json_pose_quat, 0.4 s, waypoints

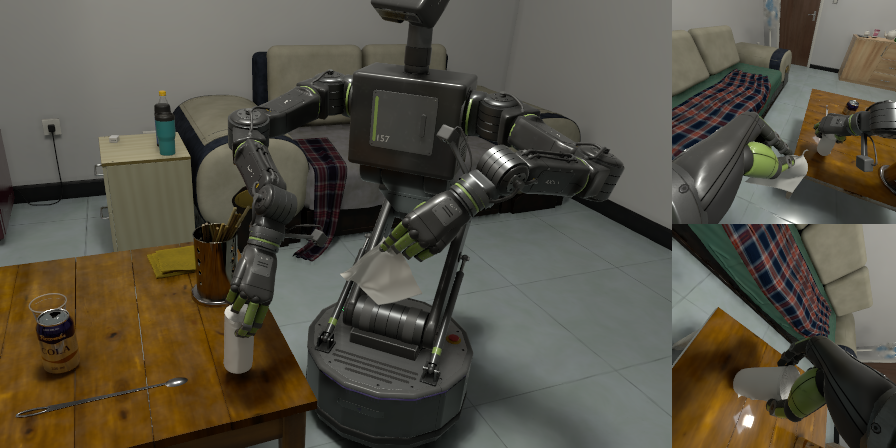R 673 -109 702, 11 -39 -92, 85 51 -12, 50, tips 15 10 124, 24 74 125, 7 77 126, -10 43 56, -22 42 51. L 602 134 884, -11 -64 -76, -98 18 -1, 0, tips 15 -39 125, 18 -52 126, 6 -45 63, -10 -43 56, -22 -42 51. Camera 1427 360 1323, -84 -33 -43, -39 92 5
{"right": {"position": [0.673, -0.109, 0.702], "rotation": [0.144, 0.472, 0.857, -0.147], "gripper": 0.050, "thumb": [0.015, 0.010, 0.124], "index": [0.024, 0.074, 0.125], "middle": [0.007, 0.077, 0.126], "ring": [-0.010, 0.043, 0.056], "little": [-0.022, 0.042, 0.051]}, "left": {"position": [0.602, 0.134, 0.884], "rotation": [0.262, 0.601, -0.721, 0.225], "gripper": 0.000, "thumb": [0.015, -0.039, 0.125], "index": [0.018, -0.052, 0.126], "middle": [0.006, -0.045, 0.063], "ring": [-0.010, -0.043, 0.056], "little": [-0.022, -0.042, 0.051]}}

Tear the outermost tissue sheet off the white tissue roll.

{"right": {"position": [0.674, -0.110, 0.702], "gripper": 0.036, "thumb": [0.016, 0.028, 0.122], "index": [0.023, 0.067, 0.125], "middle": [0.006, 0.069, 0.124], "ring": [-0.011, 0.043, 0.056]}, "left": {"position": [0.603, 0.133, 0.884], "thumb": [0.016, -0.052, 0.121], "index": [0.019, -0.041, 0.122], "little": [-0.021, -0.041, 0.051]}}
